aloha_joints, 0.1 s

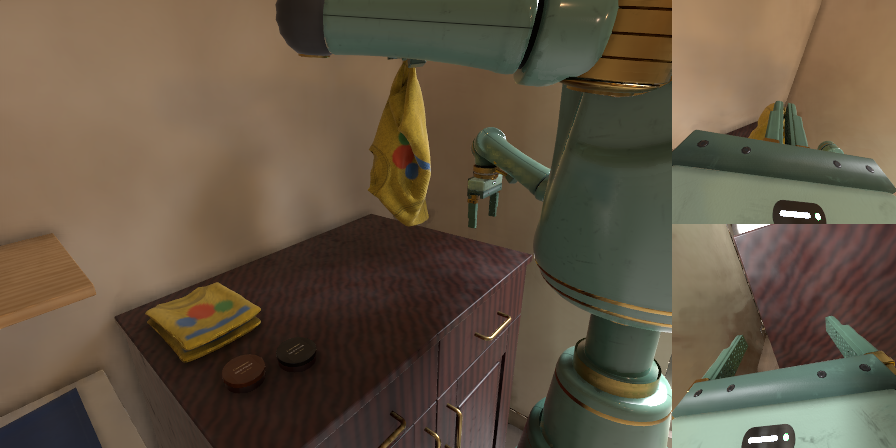R joints 15 -7 14 101 49 -148 44, 397 -280 96, 0 0 -100, 0 100 0, 110. L joints 101 34 -89 122 40 -51 -86, 483 -40 535, 70 -70 -18, -70 -71 4, 5. Torso joints 532. Base. Camera -78 726 487, 69 -63 -35, -69 -72 -6
[1.769, 0.589, -1.562, 2.121, 0.689, -0.897, -1.498, 0.05, 0.262, -0.127, 0.239, 1.768, 0.863, -2.590, 0.775, 1.00, 0.532, 0.000, 0.000, 0.000]

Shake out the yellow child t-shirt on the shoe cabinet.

[1.769, 0.589, -1.562, 2.122, 0.689, -0.897, -1.498, 0.06, 0.262, -0.127, 0.239, 1.768, 0.863, -2.590, 0.775, 1.00, 0.532, 0.000, 0.000, 0.000]
